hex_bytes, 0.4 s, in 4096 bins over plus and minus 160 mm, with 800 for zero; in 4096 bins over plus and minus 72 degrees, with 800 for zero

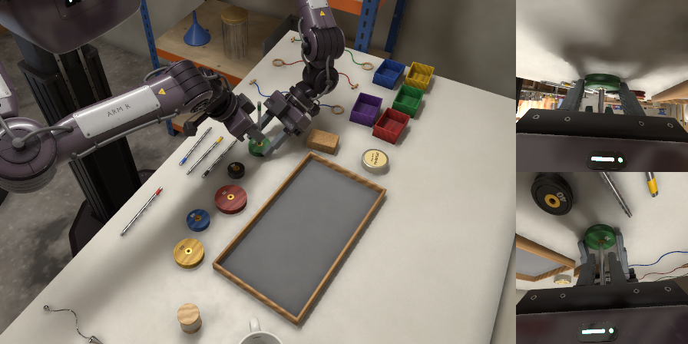R -6 713 714, 51 82 25, -43 -1 90, 20. L 2 753 717, -67 60 -44, 55 0 -83, 54. Camera 1571, 0 77 64, 100 0 0

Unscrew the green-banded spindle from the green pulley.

7D6833815B1E7F2C76D1F8038057FF800800800985
